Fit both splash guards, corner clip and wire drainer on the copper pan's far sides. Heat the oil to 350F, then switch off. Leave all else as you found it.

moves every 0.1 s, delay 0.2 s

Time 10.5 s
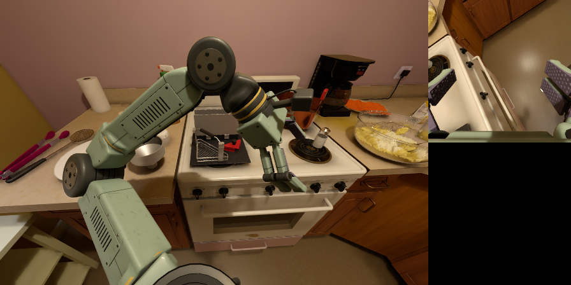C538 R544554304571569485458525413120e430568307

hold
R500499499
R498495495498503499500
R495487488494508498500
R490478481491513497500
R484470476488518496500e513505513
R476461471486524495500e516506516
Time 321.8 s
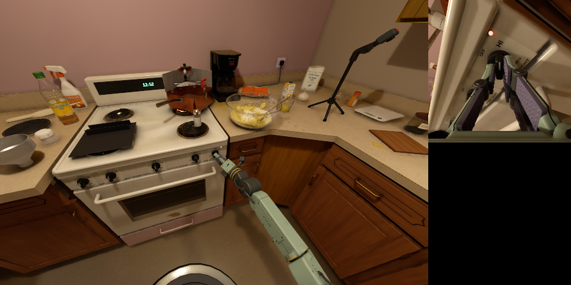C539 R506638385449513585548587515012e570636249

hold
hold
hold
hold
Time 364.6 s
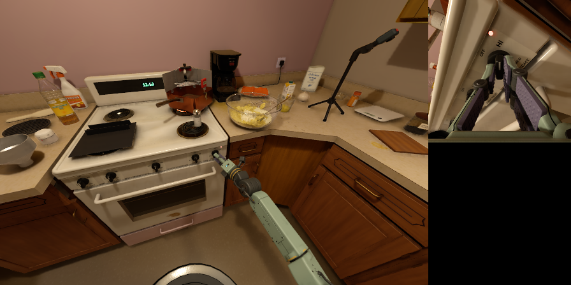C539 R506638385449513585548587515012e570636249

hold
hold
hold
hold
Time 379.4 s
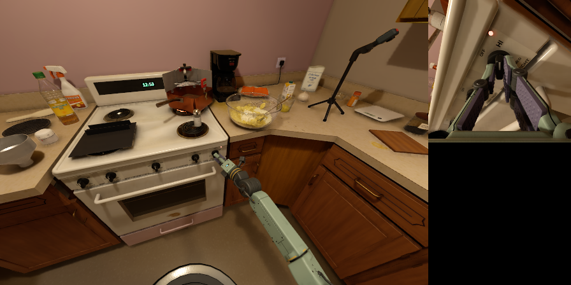C539 R506638385449513585548587515012e570636249

hold
hold
hold
hold
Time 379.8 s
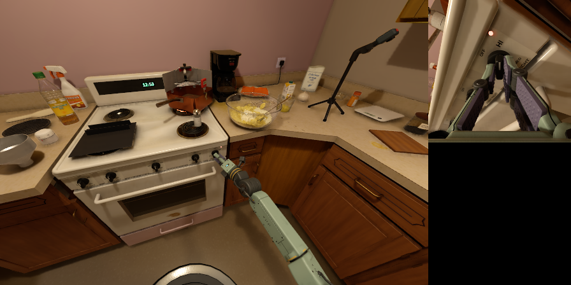C539 R506638385449513585548587515012e570636249

hold
hold
hold
hold
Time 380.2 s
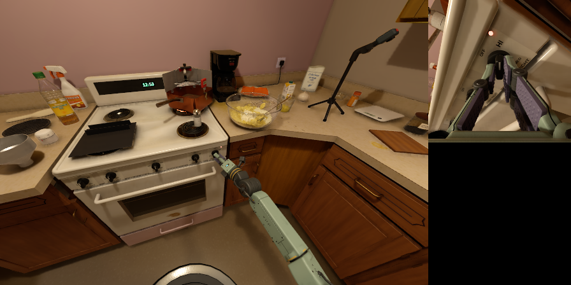C539 R506638385449513585548587515012e570636249

hold
hold
hold
hold
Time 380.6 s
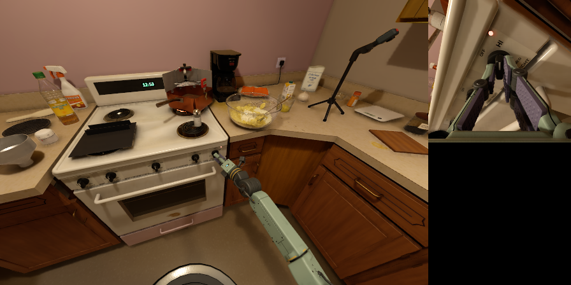C539 R506638385449513585548587515012e570636249

hold
hold
hold
hold
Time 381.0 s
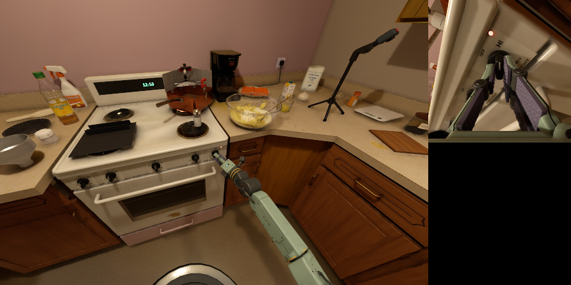C539 R506638385449513585548587515012e570636249

hold
hold
hold
hold
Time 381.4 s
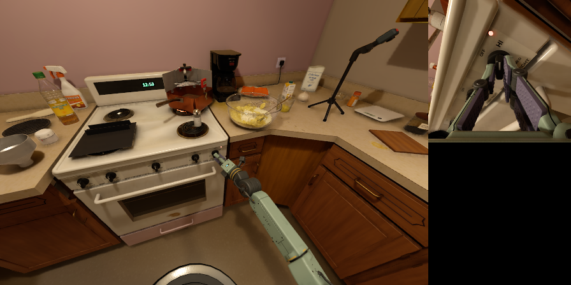C539 R506638385449513585548587515012e570636249

hold
hold
hold
hold
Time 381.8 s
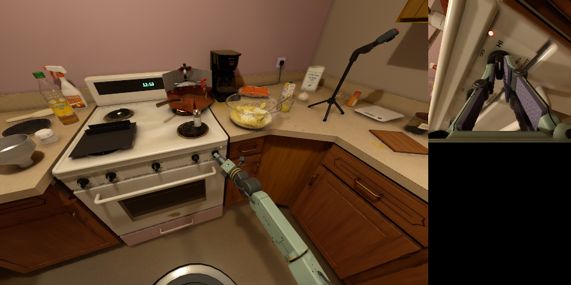C539 R506638385449513585548587515012e570636249

hold
hold
hold
hold
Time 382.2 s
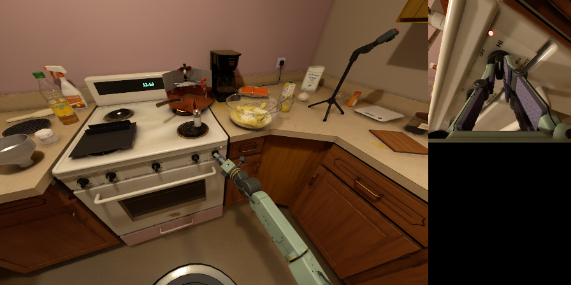C539 R506638385449513585548587515012e570636249

hold
hold
hold
hold
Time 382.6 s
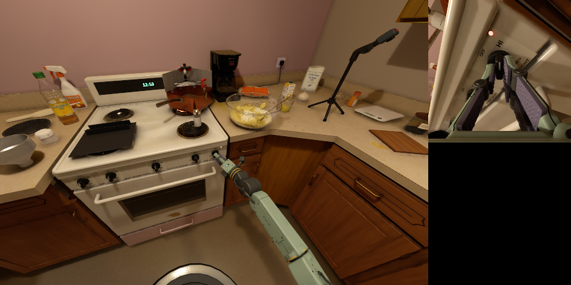C539 R506638385449513585548587515012e570636249

hold
hold
hold
hold
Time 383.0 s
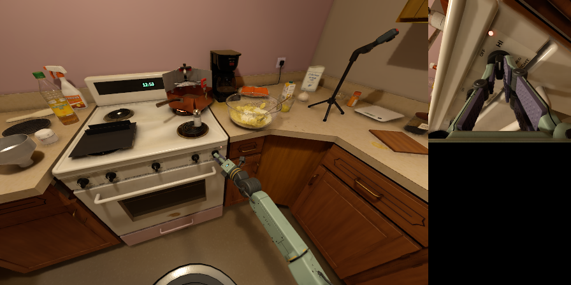C539 R506638385449513585548587515012e570636249

hold
hold
hold
hold
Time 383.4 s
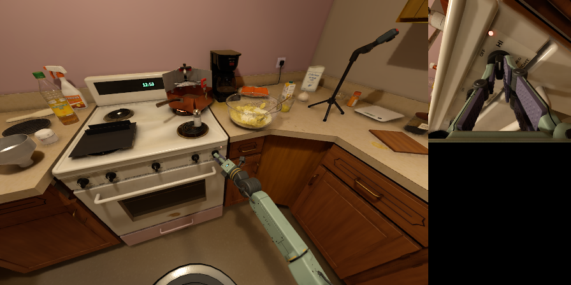C539 R506638385449513585548587515012e570636249

hold
hold
hold
hold
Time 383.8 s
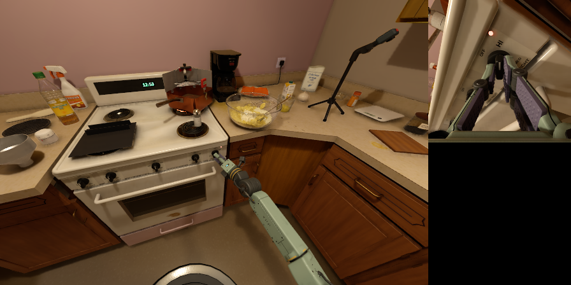C539 R506638385449513585548587515012e570636249

hold
hold
hold
hold
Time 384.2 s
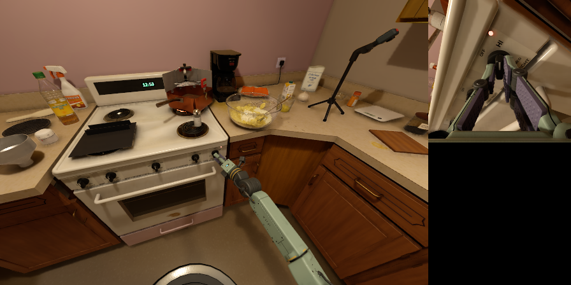C539 R506638385449513585548587515012e570636249

hold
hold
hold
hold
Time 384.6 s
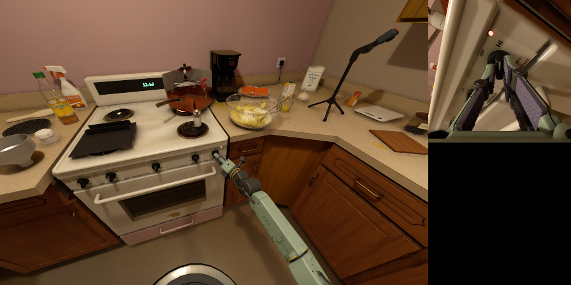C539 R506638385449513585548587515012e570636249

hold
hold
hold
hold
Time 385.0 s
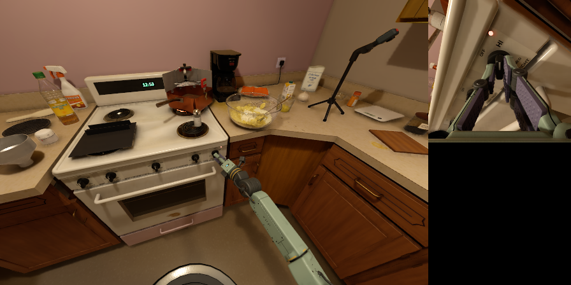C539 R506638385449513585548587515012e570636249

hold
hold
hold
hold
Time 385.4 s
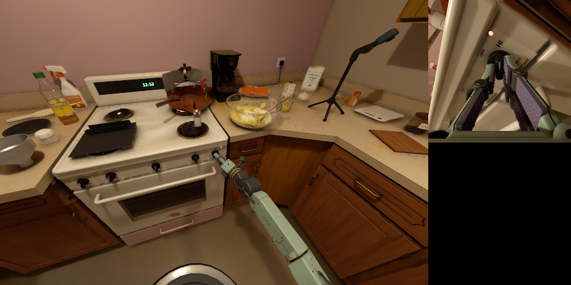C539 R506638385449513585548587515012e570636249

hold
hold
hold
hold
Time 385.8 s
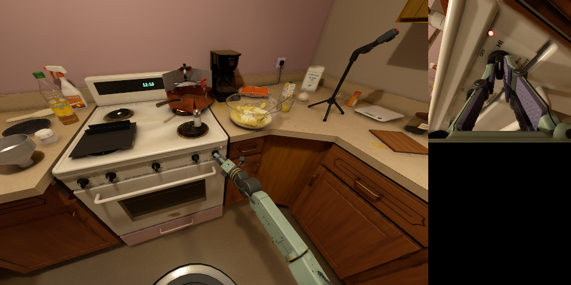C539 R506638385449513585548587515012e570636249

hold
hold
hold
hold
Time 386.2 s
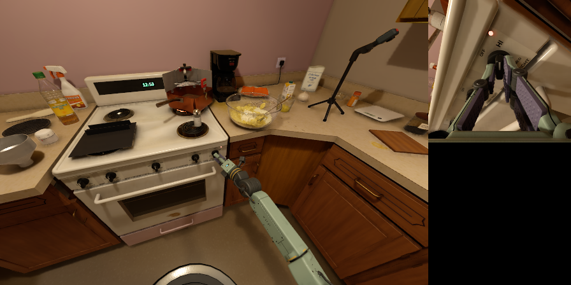C539 R506638385449513585548587515012e570636249

hold
hold
hold
hold
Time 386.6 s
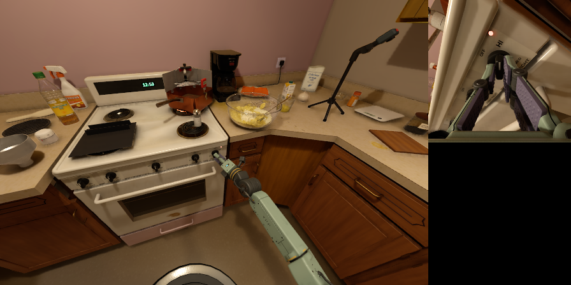C539 R506638385449513585548587515012e570636249

hold
hold
hold
hold
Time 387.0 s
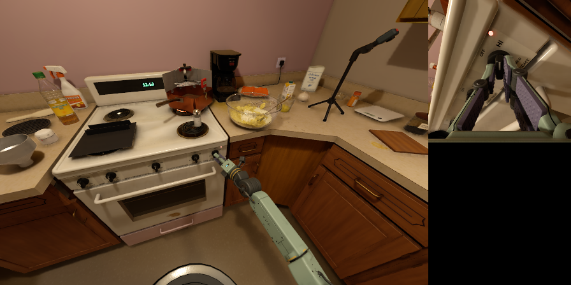C539 R506638385449513585548587515012e570636249

hold
hold
hold
hold
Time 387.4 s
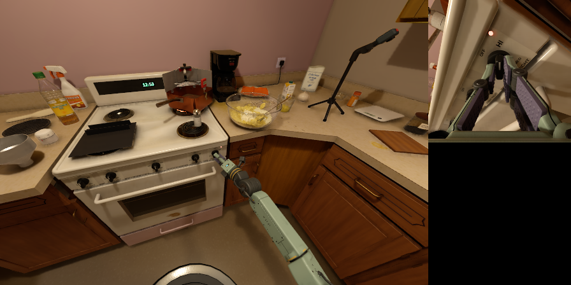C539 R506638385449513585548587515012e570636249

hold
hold
hold
hold
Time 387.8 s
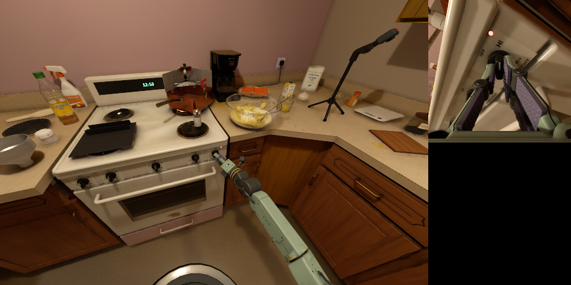C539 R506638385449513585548587515012e570636249

hold
hold
hold
hold
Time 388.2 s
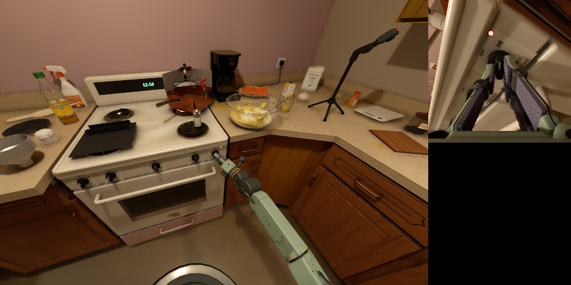C539 R506638385449513585548587515012e570636249

hold
hold
hold
hold
